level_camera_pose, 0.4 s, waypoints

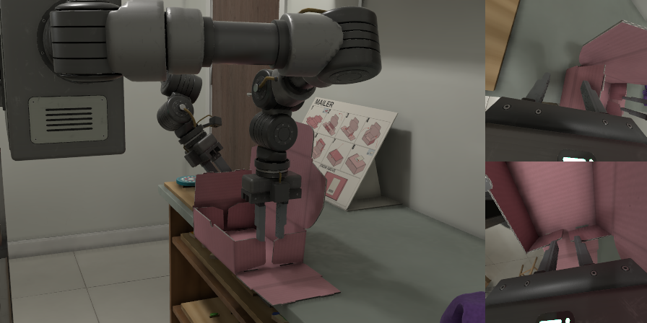R 63 387 1091, 0 100 0, 91 0 41, 32. L -32 352 1365, 61 79 -7, 38 -37 -85, 60. Camera 1264, 0 22 98, 100 -2 0
R516597523500600500591500541032 L492588591561579493538463415060

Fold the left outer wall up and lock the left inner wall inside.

R516599522500600500591500541036 L497591579561579493538463415056
